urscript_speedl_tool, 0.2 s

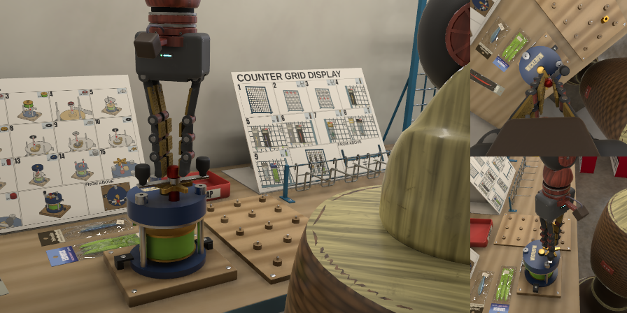R -83 195 649, 0 100 0, 98 0 -21, 17. Camera 385, 1 28 96, 100 -2 0

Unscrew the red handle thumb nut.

speedl(in_tool([0.002, 0.000, 0.000, 0.03, 0.05, -1.94]), a=5)
rq_move(236)
